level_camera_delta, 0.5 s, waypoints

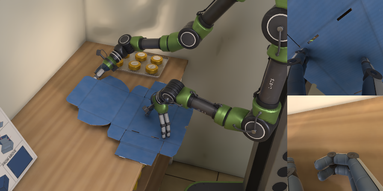R -206 1076 1633, -65 76 6, 23 12 97, 65, tips 0 -104 127, 12 -22 97, -12 -22 98. L 93 1077 1283, -6 100 2, -52 -5 85, 126, tips 0 75 146, 12 -75 147, -12 -75 147. Base. Camera 1094, 2 59 81, 100 -4 0

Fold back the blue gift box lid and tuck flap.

R504475499500500502499t500500499i500500500m500500500 L500511500494500491492t500499500i500504501m500504501 B500500500
